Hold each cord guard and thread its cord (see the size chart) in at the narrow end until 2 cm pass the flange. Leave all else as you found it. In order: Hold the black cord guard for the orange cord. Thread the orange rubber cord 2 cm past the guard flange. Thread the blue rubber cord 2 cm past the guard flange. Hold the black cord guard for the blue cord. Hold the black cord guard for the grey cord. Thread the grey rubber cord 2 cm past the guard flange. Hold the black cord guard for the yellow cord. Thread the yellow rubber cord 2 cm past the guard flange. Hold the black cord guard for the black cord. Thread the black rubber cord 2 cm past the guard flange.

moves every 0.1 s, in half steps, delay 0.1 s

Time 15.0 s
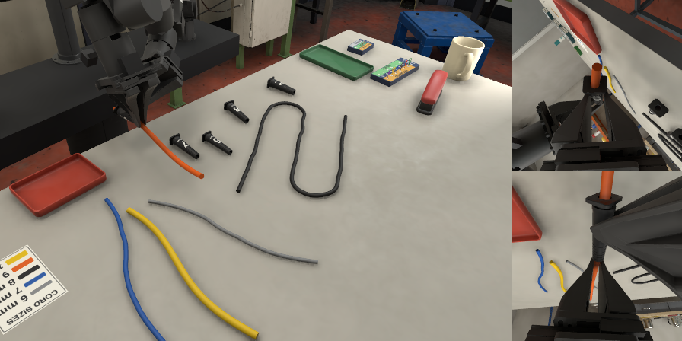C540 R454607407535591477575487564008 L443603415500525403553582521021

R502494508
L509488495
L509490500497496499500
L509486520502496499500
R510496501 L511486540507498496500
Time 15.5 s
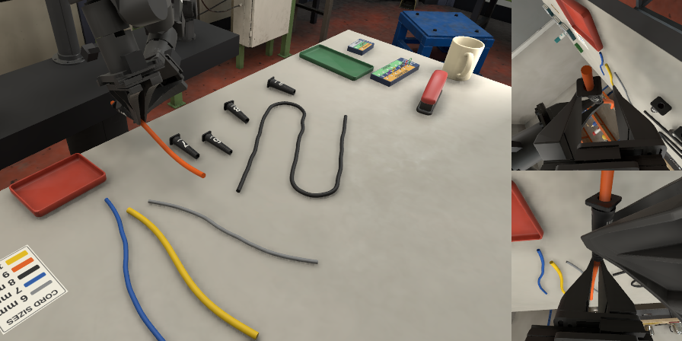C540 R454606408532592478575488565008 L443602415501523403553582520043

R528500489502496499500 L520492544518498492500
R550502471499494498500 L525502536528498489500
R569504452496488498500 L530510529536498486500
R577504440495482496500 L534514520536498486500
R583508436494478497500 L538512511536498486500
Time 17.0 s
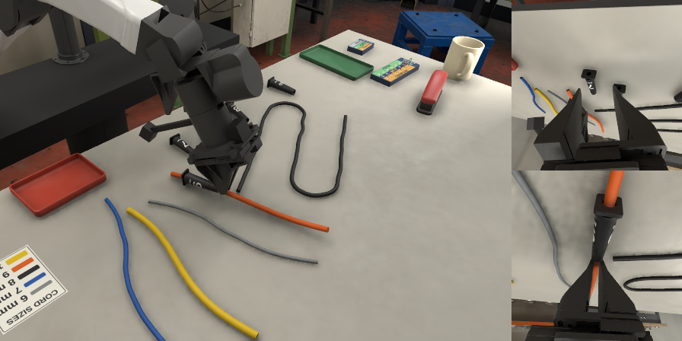C540 R493622379542589484545495589008 L466610424520584450568524569043

L525512500523498492500
L513508499513500495500
hold
hold
hold
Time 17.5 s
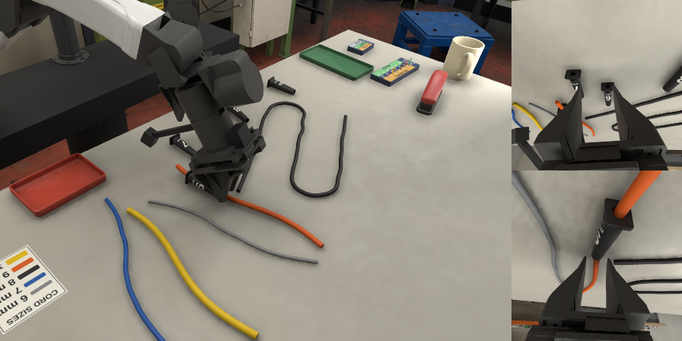C540 R493623379543589484544495590028 L471612424525590465569509572043

hold
hold
hold
hold
hold
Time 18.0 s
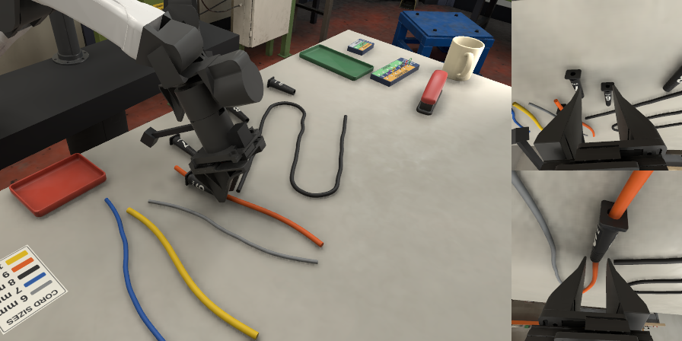C540 R493623379543589484544495590028 L471612424525590464569509572043

hold
hold
hold
R498480492503504501500
R494456485504508502500 L502502496502500499494
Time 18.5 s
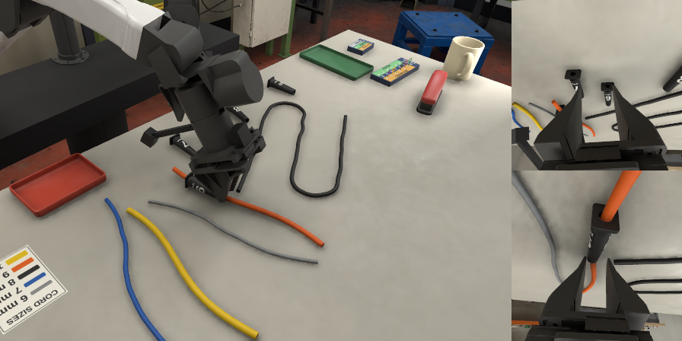C540 R493623379543589484544495589028 L471612424525590464569509572043

R481450474505518504500 L492494474
R463462468507528508497 L484488452
R448478461509534511500 L478500446
R445484455508536509500 L479518459
R444484454507536508500 L486520480
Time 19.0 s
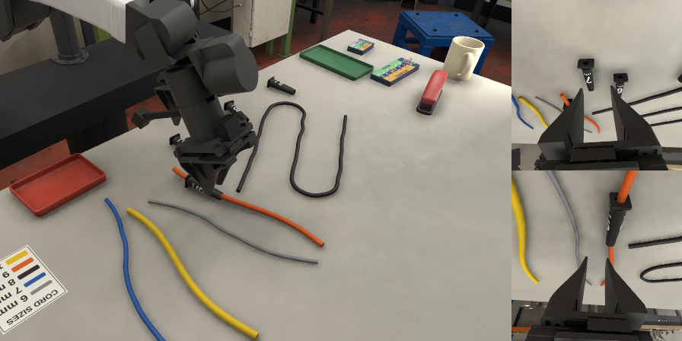C540 R487614373535592482559493580025 L468610416525590464569509572037

R442484455507536508500 L495512491
R441486457508536507500
R440492456508536507500
R439498457508536509500
R437502458508536509500
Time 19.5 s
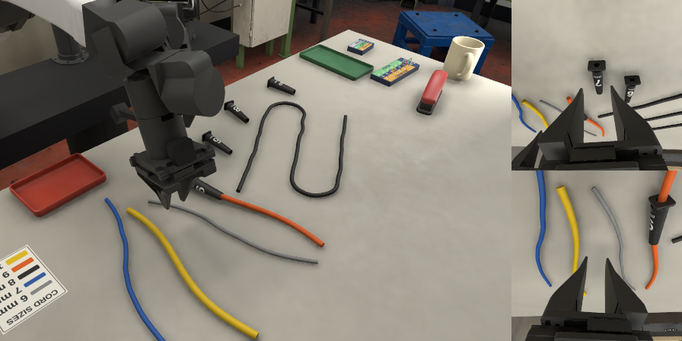C540 R473613362522595480581493558025 L467612413525590465569509572037

R438504459508536509500
R441508460508534509500
R454512468507528508500
R472518479506522506500
R484516488
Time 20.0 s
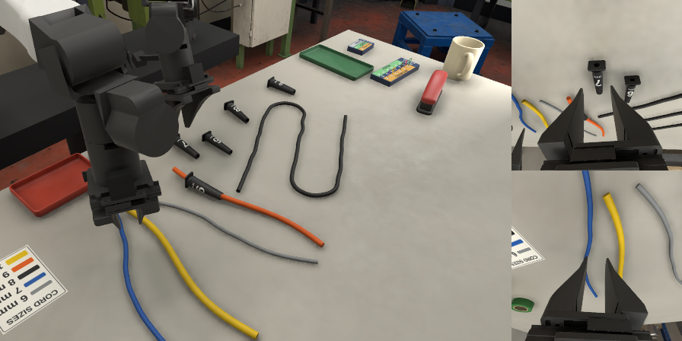C540 R459614352509598481595497532025 L467612413525590465569509572037

hold
R497508499501502502500
hold
R500508500
R502522499502504503500 L501514497495500496500
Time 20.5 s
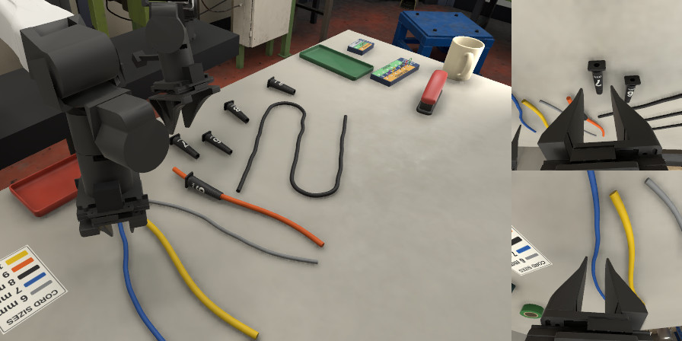C540 R457616351507598482596498527025 L467612413525590465569509572037

R502540496505506504500 L502526496492500493500
R501550497506506506500 L504532500493502492500
R502546503505504504500 L503526498493502495500
R500532500504504502500 L501514497
R501520497 L499506498
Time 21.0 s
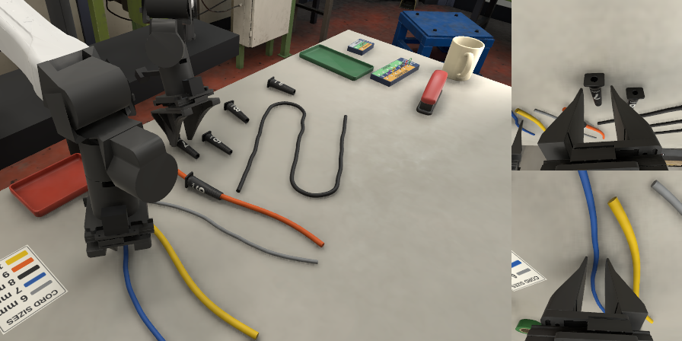C540 R457625351503599486597500524025 L467619413528587461570509571037

R503516501
hold
R499518498501502502475 L499492498499502498463
hold
L501492497497500499500
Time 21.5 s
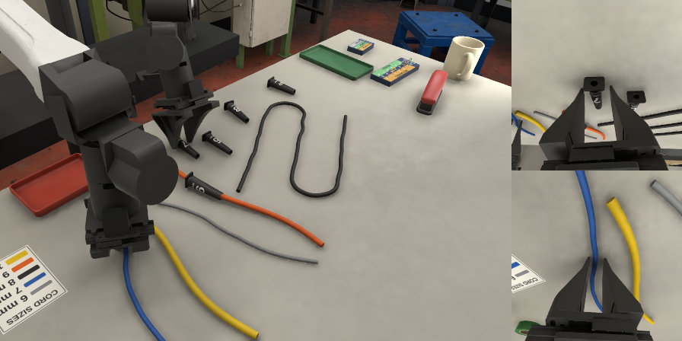C540 R458625351504599486597500523008 L467621413528587460570509571024

hold
R494514501502500503500
R493494508
R490470519
R487436526
R492406530
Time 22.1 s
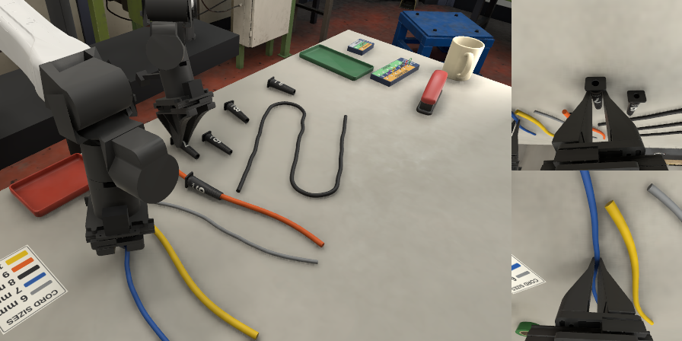C540 R457623353502599487597501523006 L467620412528587460570510571015

R495394532
R497404531
R497438520
hold
R498490501
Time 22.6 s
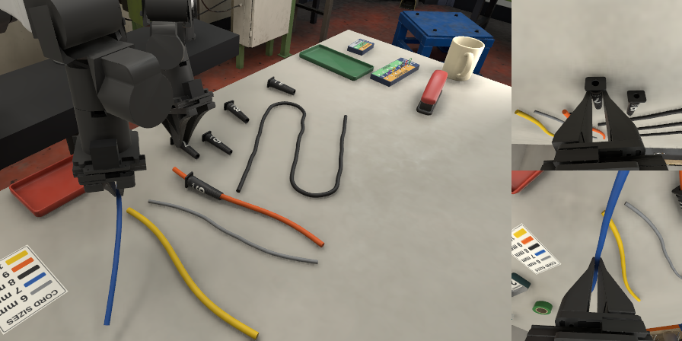C540 R456604360502599487597501523006 L467620412528587460570510571015

hold
hold
hold
hold
hold
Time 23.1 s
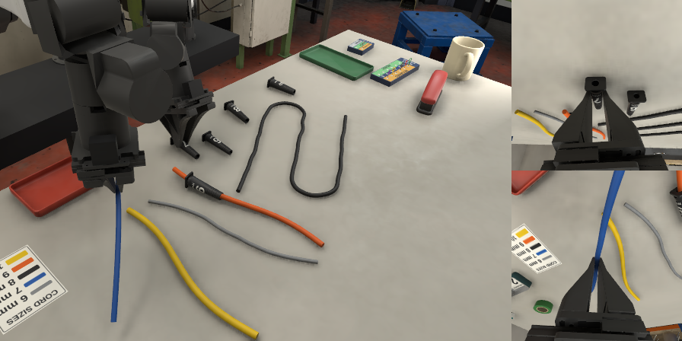C540 R455603360502599487597501523006 L467620412528587460570510571015

hold
hold
hold
hold
hold
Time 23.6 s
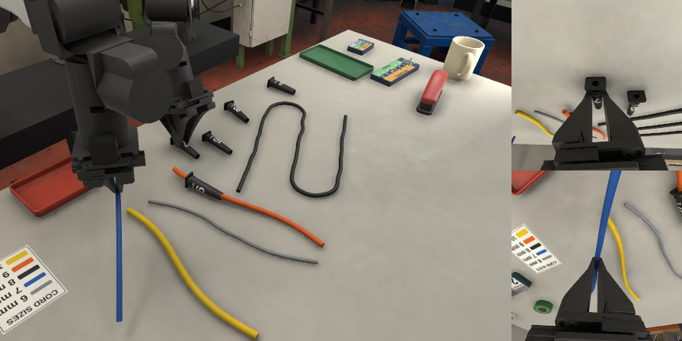C540 R455604360502599487597501523006 L467620412528587460570510571015

hold
hold
hold
hold
hold
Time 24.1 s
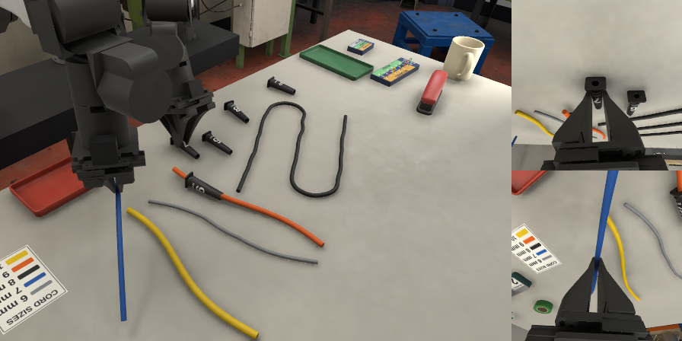C540 R455604360502599487597501523006 L467620412528587460570510571015

hold
hold
hold
hold
hold
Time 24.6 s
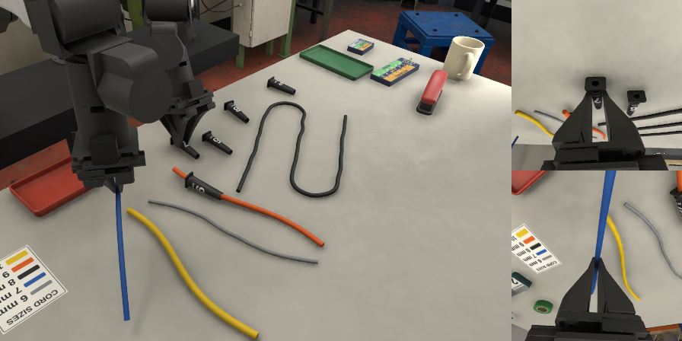C540 R455604360502599487597501523006 L467620412528587460570510571015

hold
hold
hold
hold
hold
